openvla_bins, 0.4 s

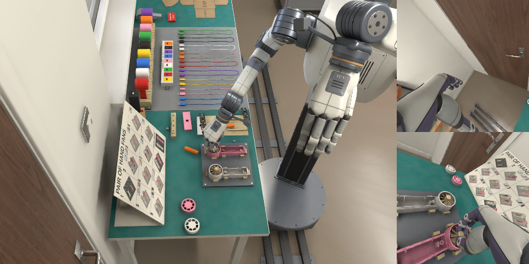R 67 64 1551, -4 60 80, -69 56 -46, 6, tips 14 34 124, 24 55 125, 6 55 124, -10 43 56, -22 42 51. L 232 -11 744, -3 60 80, 41 -72 56, 96, tips 15 12 123, 21 -106 124, 4 -106 125, -13 -107 122, -28 -104 102. Base. Camera 1342, 2 -60 -80

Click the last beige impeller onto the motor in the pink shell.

128 122 119 128 128 128 0 127 120 132 129 132 130 128 131 130 128 128 128 128 128 128 128 128 128 128 128 128 255 128 128 128 128 128 128 128 128 128 128 128 128 128 128 128 128 128 128
